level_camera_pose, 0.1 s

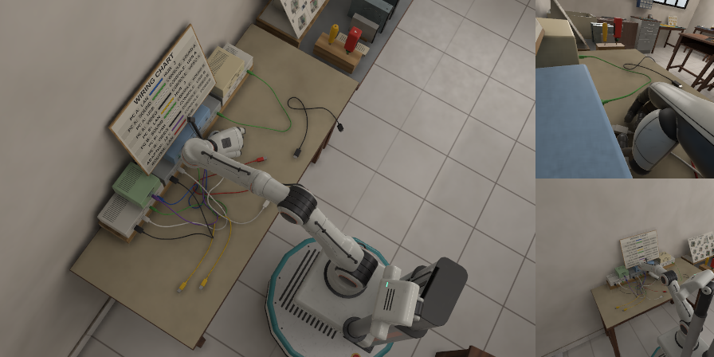R -56 1973 862, -12 90 43, 96 0 27, 13, tips 24 42 154, 25 91 156, 9 61 105, -14 57 94, -30 56 85. Base. Camera 1973, 5 94 33, 100 -6 0
R486993466488590543596500527013t500500500i500500500m500500500r500500500l500500500 B500500500

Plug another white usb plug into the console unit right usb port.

R486994466487589543596500527012i500499500
